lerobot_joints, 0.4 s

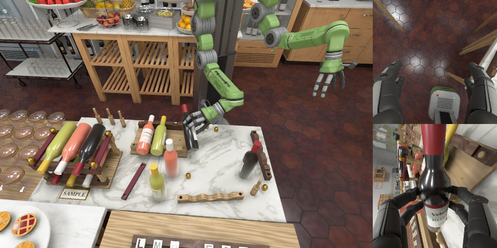R joints 1 -11 24 75 83 112 43, 418 -419 138, -5 -87 -50, -19 50 -85, 49, tips 19 -32 146, 18 33 146, -18 33 146, -18 -32 146. L joints 6 -21 67 73 140 118 -128, 551 243 266, 40 4 -92, 13 -99 1, 126, tips 18 74 147, 18 -74 147, -18 -74 147, -18 74 147. Torso joints 840. Base. Camera 976 -662 809, -64 26 -73, 37 93 0
{"right_j1.pos": 0.6, "right_j2.pos": -10.8, "right_j3.pos": 24.3, "right_j4.pos": 75.4, "right_j5.pos": 83.4, "right_j6.pos": 111.7, "right_j7.pos": 43.4, "right_grip.pos": 39, "right_thumb_x.pos": 19.0, "right_thumb_y.pos": -31.6, "right_thumb_z.pos": 145.8, "right_index_x.pos": 18.4, "right_index_y.pos": 33.3, "right_index_z.pos": 146.0, "right_middle_x.pos": -18.4, "right_middle_y.pos": 33.5, "right_middle_z.pos": 146.1, "right_ring_x.pos": -18.4, "right_ring_y.pos": -32.1, "right_ring_z.pos": 145.7, "left_j1.pos": 5.6, "left_j2.pos": -21.1, "left_j3.pos": 67.3, "left_j4.pos": 73.3, "left_j5.pos": 140.3, "left_j6.pos": 117.7, "left_j7.pos": -127.9, "left_grip.pos": 100, "left_thumb_x.pos": 18.4, "left_thumb_y.pos": 74.0, "left_thumb_z.pos": 146.6, "left_index_x.pos": 18.4, "left_index_y.pos": -74.1, "left_index_z.pos": 146.5, "left_middle_x.pos": -18.4, "left_middle_y.pos": -74.1, "left_middle_z.pos": 146.5, "left_ring_x.pos": -18.4, "left_ring_y.pos": 74.1, "left_ring_z.pos": 146.5, "t1.pos": 839.7, "forward.pos": 0.0, "left.pos": 0.0, "turn_left.pos": 0.0}

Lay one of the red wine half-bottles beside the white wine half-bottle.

{"right_j1.pos": 11.3, "right_j2.pos": -13.6, "right_j3.pos": 23.4, "right_j4.pos": 82.0, "right_j5.pos": 93.8, "right_j6.pos": 104.2, "right_j7.pos": 54.9, "right_grip.pos": 27, "right_thumb_x.pos": 18.9, "right_thumb_y.pos": 5.0, "right_thumb_z.pos": 130.0, "right_index_x.pos": 18.4, "right_index_y.pos": -20.6, "right_index_z.pos": 116.4, "right_middle_x.pos": -18.4, "right_middle_y.pos": -21.4, "right_middle_z.pos": 116.6, "right_ring_x.pos": -18.4, "right_ring_y.pos": 19.5, "right_ring_z.pos": 118.7, "left_j1.pos": 5.6, "left_j2.pos": -21.1, "left_j3.pos": 67.3, "left_j4.pos": 73.3, "left_j5.pos": 140.3, "left_j6.pos": 117.7, "left_j7.pos": -127.9, "left_grip.pos": 100, "left_thumb_x.pos": 18.4, "left_thumb_y.pos": 74.0, "left_thumb_z.pos": 146.6, "left_index_x.pos": 18.4, "left_index_y.pos": -74.1, "left_index_z.pos": 146.5, "left_middle_x.pos": -18.4, "left_middle_y.pos": -74.1, "left_middle_z.pos": 146.5, "left_ring_x.pos": -18.4, "left_ring_y.pos": 74.1, "left_ring_z.pos": 146.5, "t1.pos": 839.9, "forward.pos": 0.1, "left.pos": 0.0, "turn_left.pos": 0.0}
